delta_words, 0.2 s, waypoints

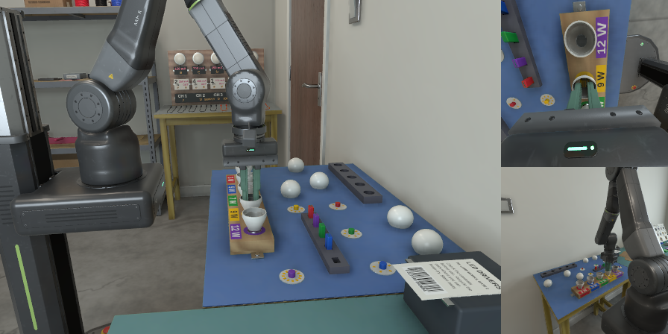R -6 281 728, 0 100 0, -99 0 -10, 11. Base. Camera 1148, -1 29 96, 100 2 0

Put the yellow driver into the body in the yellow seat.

R up 7 B500500500
